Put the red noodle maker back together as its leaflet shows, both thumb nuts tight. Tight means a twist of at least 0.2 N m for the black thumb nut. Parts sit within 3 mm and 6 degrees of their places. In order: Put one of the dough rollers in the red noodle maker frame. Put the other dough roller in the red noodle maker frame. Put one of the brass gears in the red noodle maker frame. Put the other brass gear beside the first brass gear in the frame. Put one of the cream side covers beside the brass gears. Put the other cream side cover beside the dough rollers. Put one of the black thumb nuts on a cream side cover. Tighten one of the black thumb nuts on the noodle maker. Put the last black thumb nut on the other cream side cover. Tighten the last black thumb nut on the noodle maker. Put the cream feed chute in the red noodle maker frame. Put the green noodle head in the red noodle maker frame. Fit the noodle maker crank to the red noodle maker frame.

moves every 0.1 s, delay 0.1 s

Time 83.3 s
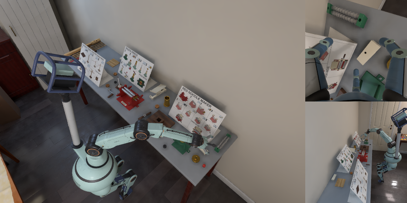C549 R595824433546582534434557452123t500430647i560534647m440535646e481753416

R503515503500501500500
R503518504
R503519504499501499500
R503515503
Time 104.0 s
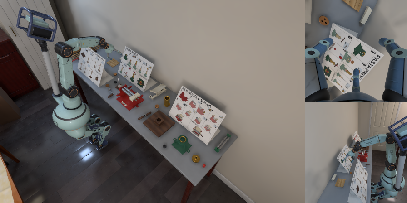C549 R400782661533584543564446555121t500431647i559534647m441534647e329706566

B506526500
B505524500
B504522500
B504520500
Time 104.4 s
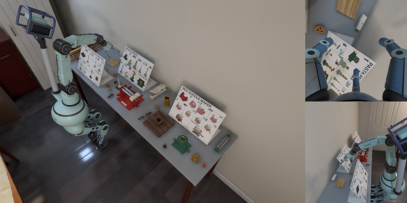C549 R394782671533584543564446555121t500431647i559534647m441534647e323706576

B504519500
B504517500
B503515500
B503513500
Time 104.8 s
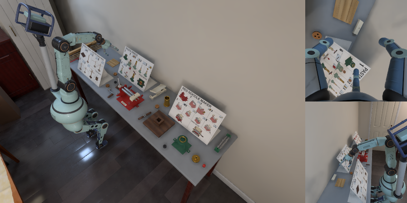C549 R389782678533584543564446555121t500431647i559534647m441534647e318706583

B503511500
B502510500
B501508500
B501506500
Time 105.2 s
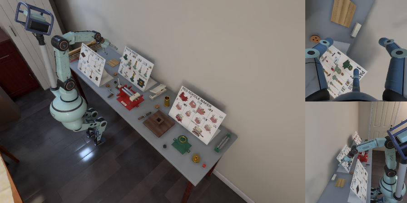C549 R387782682533584543564446555121t500431647i559534647m441534647e316706587

B501504500
hold
hold
hold
